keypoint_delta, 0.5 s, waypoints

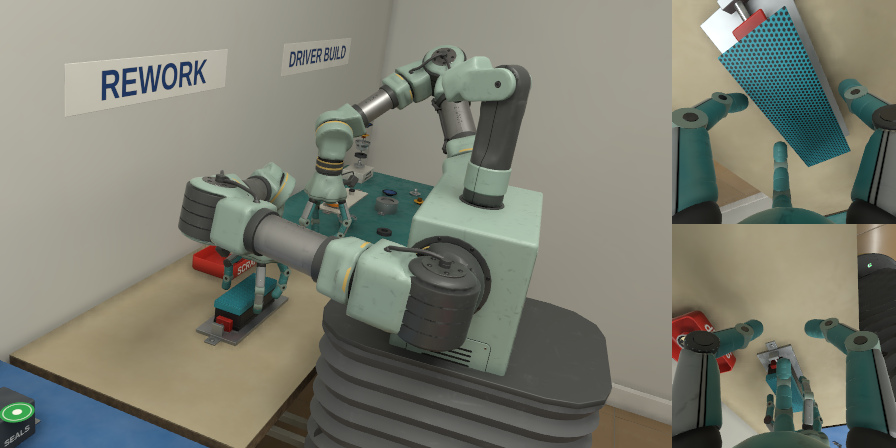R 41 556 1391, 0 100 0, 31 0 -95, 51, tips 0 -33 147, 29 16 147, -29 17 147. L -77 635 1213, -4 100 2, -92 -4 40, 92, tips 0 69 146, 39 -28 146, -37 -27 146. Base. Camera 689, 5 35 93, 99 -14 0

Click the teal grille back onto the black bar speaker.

R500500500499500505502500496t500500500i499499500m500500500 L500500499495499504507500498t500490500i510500500m488498500 B500500500
